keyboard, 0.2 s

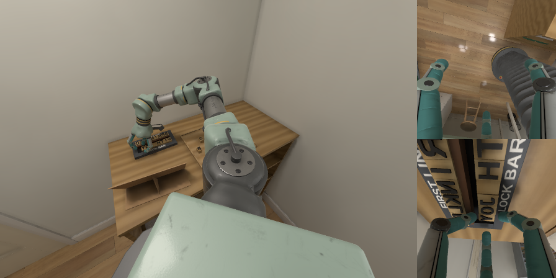R -346 521 496, -33 94 -12, 4 -11 -99, 42, tips 0 -29 146, 28 17 147, -22 13 146. L -427 323 -129, 0 100 0, 27 0 96, 142, tips 0 82 147, 71 -41 147, -71 -41 147. Base. Head -74 43. Camera 1412, 0 68 73, 100 0 0

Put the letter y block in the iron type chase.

R> r9 z5
